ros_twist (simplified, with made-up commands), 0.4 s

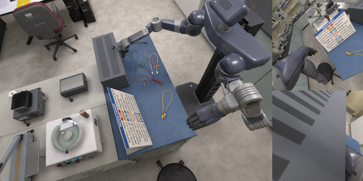R 637 -398 895, 16 19 -97, -4 -98 -20, 1, tips 18 35 106, 19 56 108, 6 46 63, -10 44 55, -22 42 50. L 376 432 1261, 0 0 -100, -100 0 0, 96, tips 15 12 123, 21 -106 124, 4 -106 125, -13 -107 122, -28 -104 102. Base. Camera 643 580 1994, -2 -47 -88, -96 27 -12

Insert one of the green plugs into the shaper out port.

right_twist: {linear: {x: 0.022, y: 0.007, z: 0.000}, angular: {x: 0.00, y: 0.00, z: 0.00}}
right_gripper: {position: 0.000}
right_thumb: {thumb_x: 0.001, thumb_y: 0.010, thumb_z: -0.004}
right_index: {index_x: -0.001, index_y: -0.007, index_z: -0.004}
right_middle: {middle_x: 0.000, middle_y: 0.000, middle_z: 0.000}
right_ring: {ring_x: 0.000, ring_y: 0.000, ring_z: 0.000}
right_little: {little_x: 0.000, little_y: 0.000, little_z: 0.000}
left_twist: {linear: {x: -0.001, y: 0.000, z: 0.000}, angular: {x: 0.00, y: 0.00, z: 0.00}}
left_gripper: {position: 0.096}
left_thumb: {thumb_x: 0.000, thumb_y: 0.000, thumb_z: 0.000}
left_index: {index_x: 0.000, index_y: 0.000, index_z: 0.000}
left_middle: {middle_x: 0.000, middle_y: 0.000, middle_z: 0.000}
left_ring: {ring_x: 0.000, ring_y: 0.000, ring_z: 0.000}
left_little: {little_x: 0.000, little_y: 0.000, little_z: 0.000}
cmd_vel: {linear: {x: 0.000, y: 0.000}, angular: {z: 0.000}}
